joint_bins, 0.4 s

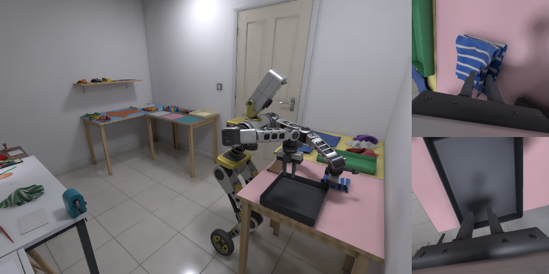R joints 126 59 -115 121 -75 84 -34, 379 -232 912, 8 0 -100, 100 4 8, 30. L joints 86 -16 -103 31 74 -107 46, 537 54 797, -3 58 -81, 3 -81 -59, 25. Torso joints 284. Base. Camera 661 -1150 1429, -63 70 -34, 74 67 -2

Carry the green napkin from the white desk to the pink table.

128 128 128 128 128 128 128 69 132 132 139 139 133 131 135 65 128 128 128 128
